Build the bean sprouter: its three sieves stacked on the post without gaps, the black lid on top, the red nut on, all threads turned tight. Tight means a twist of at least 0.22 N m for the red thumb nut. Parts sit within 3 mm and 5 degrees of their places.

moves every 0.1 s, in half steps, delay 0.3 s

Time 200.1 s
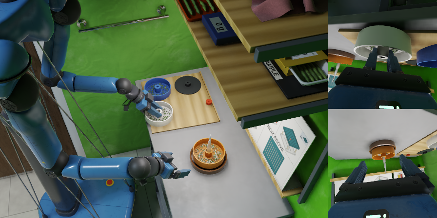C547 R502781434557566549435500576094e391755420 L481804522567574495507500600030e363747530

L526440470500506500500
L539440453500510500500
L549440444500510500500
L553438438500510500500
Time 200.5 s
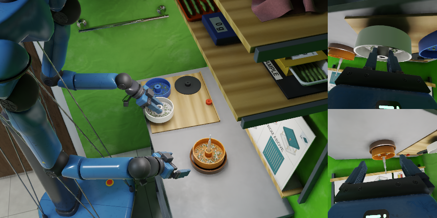C547 R502780434557566549435500576094e391755420 L484793519567574494509500600030e366748531

L555438438500512500500
L555438436500512500500
L553438436500512500500
L553436438499512498500
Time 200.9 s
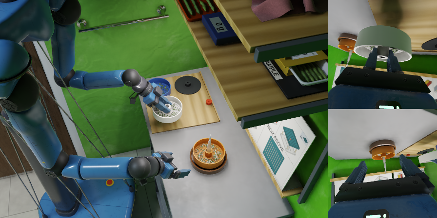C547 R503781434557566549435500576094e391755420 L496780506566574489517500599030e381753533

L555438438499512498500
L555440436500512500500
L558446433498512501500
L561456429498514501500
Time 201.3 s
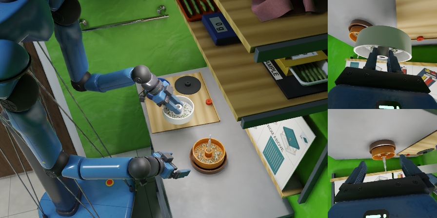C547 R502781434557566549435500576094e391755420 L508766492565574483526499597030e401755527

L562468425500514500500
L564480424500514500500
L561492429499514498500
L555500436499512498500
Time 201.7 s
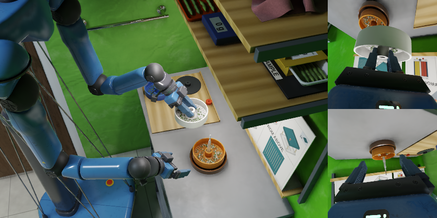C547 R502781434557566549435500576094e391755420 L521756476563574477535500594030e421753518

L542506448500510500500
L532510464500508500500
L519516481
L506520492
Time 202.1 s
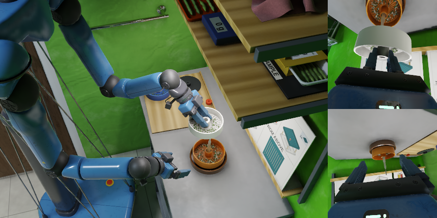C547 R503781434557566549435500576094e391755420 L533756462560574471544500590030e433748511

L499516498
L498508501
hold
hold
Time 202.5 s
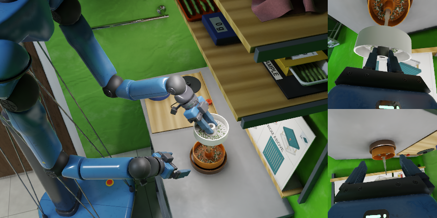C547 R502781434557566549435500576094e391755420 L536760459560574470545500589030e435747510

L500500500
hold
L500500500
L500508500
L500520500
L500532500
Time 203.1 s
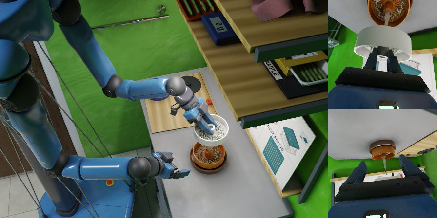C547 R502781434557566549435500576094e391755420 L536760459560574470545500589030e434747510

L500542500
L499554503
L499560503
L500560500
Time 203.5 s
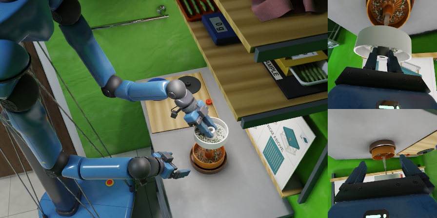C547 R502781434557566549435500576094e391755420 L536767459560574470545500589030e433748511

L500556500
L498544501
L498534501
L500528500
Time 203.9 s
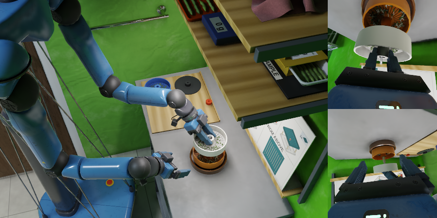C547 R502781434557566549435500576094e391755420 L536780459560574470545500589030e430749512

L500526500
L500522500
L498520501
L500514500
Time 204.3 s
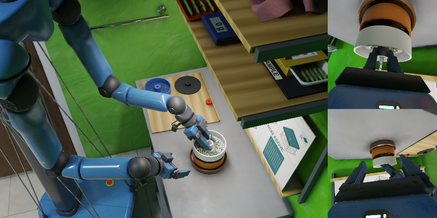C547 R502781434557566549435500576094e391755420 L536787459560574470545500589030e429749513

hold
L498502501
hold
hold
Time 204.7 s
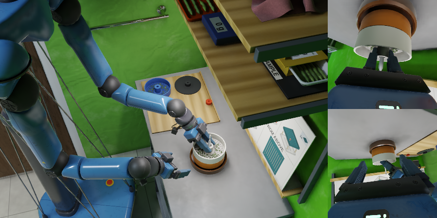C547 R502781434557566549435500576094e391755420 L536790459560574470545500589030e429749513

L500502500500500500524
hold
hold
hold
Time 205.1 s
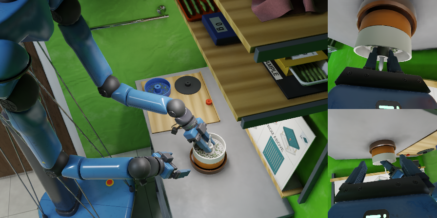C547 R502781434557566549435500576094e391755420 L536790459560574470545500589030e429750513

hold
hold
L498498501
L493492504
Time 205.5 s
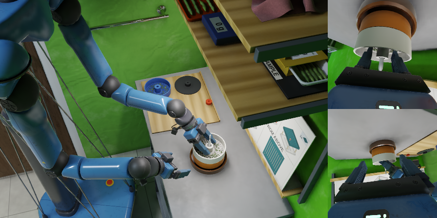C547 R502781434557566549435500576094e391755420 L536791459560574470545500589054e429750513

L484482509
L470464516
L459448522
L451444531500496500500
L448450540500490500500
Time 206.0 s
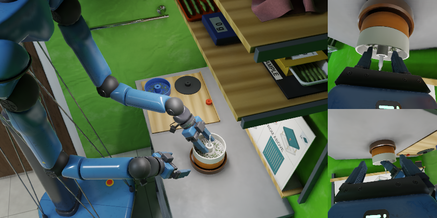C547 R503781434557566549435500576094e391755420 L532786461560574470545500589054e426751515

L452470552500480500500
L457490562500472500500
L462504569500466500500
L464508571500464500500
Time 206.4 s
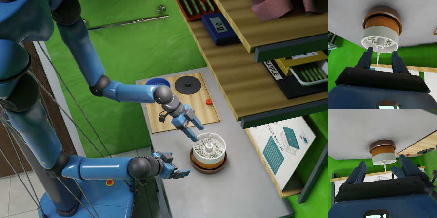C547 R502781434557566549435500576094e391755420 L523777468562574473540500592054e419753518

L464510571500464500500
L462510571501462502500
L463510573501462502500
L462510571500464500500
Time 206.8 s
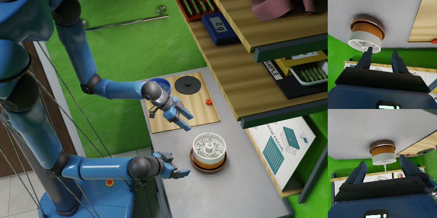C547 R502781434557566549435500576094e391755420 L513778485567574491512500599054e405755525

L460512572502462499500
L460510572502462499500
L460510572500464500500
L460510572500464500500
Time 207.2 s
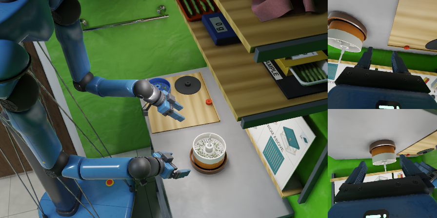C547 R502781434557566549435500576094e391755420 L505780501566574511483500599054e396755530

L460510570500462500500
L460508570500462500500
L460508572501464502500
L458510571501464502500
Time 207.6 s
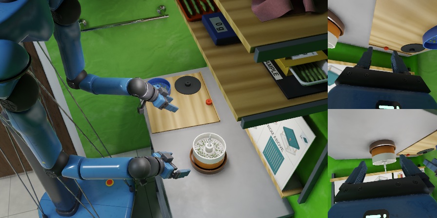C547 R502781434557566549435500576094e391755420 L496782517561574529457501590054e389754533

L458510571502462499500
L458510571502462499500
L457510569501464502500
L457510569500464500500
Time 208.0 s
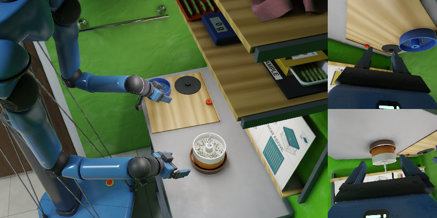C547 R502781434557566549435500576094e391755420 L487784533550574545433500574054e383753534

L457512569500464500500
L460514566500466500500
L474522557500474500500
L488530546501484502500
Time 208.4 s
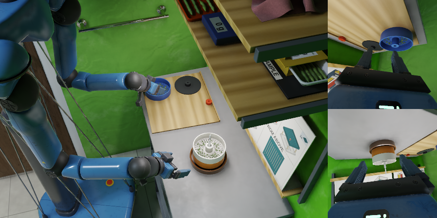C547 R502781434557566549435500576094e391755420 L477787548536574556415500553054e379753532

L498530532503492501500
L502524520502496499500
L503514510
L503506503
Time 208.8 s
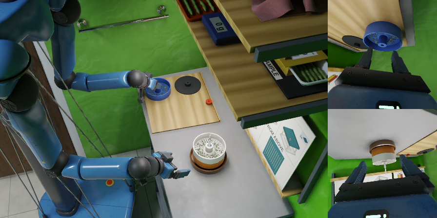C547 R502781434557566549435500576094e391755420 L474793559527574561409500541054e378753529

L501502502
hold
L500500500
hold
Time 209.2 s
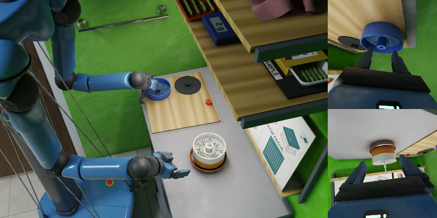C547 R502781434557566549435500576094e391755420 L474795560527574562408500540054e379753529

hold
L504508505
L509518514
L511530522
L514536525
L513532521
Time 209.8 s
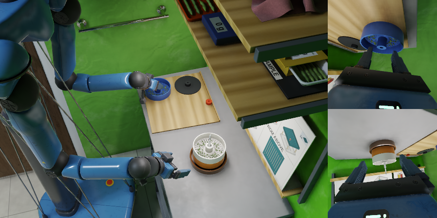C547 R502781434557566549435500576094e391755420 L475796561527574562408500540054e379753528

L507524515500500500460
L503514510500500500460
L502506506500500500460
hold
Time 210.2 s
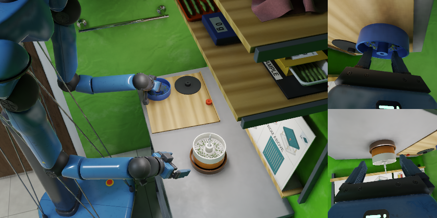C547 R502781434557566549435500576094e391755420 L478803566527574562408500540054e382754527

hold
L500500500500500500460
hold
hold
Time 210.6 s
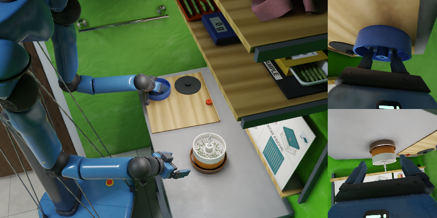C547 R502781434557566549435500576094e391755420 L478805567527574562408500540034e383754526

hold
L500488500
L499474498
L504458492500504500500
L509450482500508500500
